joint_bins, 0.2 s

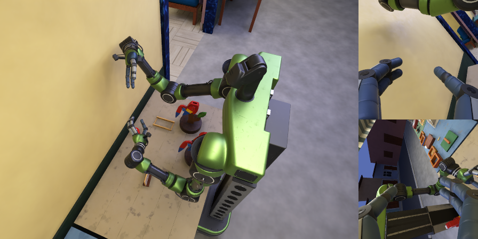R joints -1 55 90 -50 95 -45, 519 -8 675, -40 84 -37, 43 -18 -88, 78, tips 0 -48 145, 12 47 146, -12 47 146. L joints 0 0 120 71 -92 -16, 530 12 381, 56 -80 23, -46 -52 -72, 57, tips 0 38 145, 12 -37 147, -12 -37 147. Torso joints 718. Base. Camera 88 577 1366, 18 -55 -82, -94 -35 2

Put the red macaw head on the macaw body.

131 127 129 131 129 129 158 128 128 128 128 128 128 128 128 128 125 128 129 125 130 129 117 128 128 128 128 128 128 128 128 128 128 128 134 128
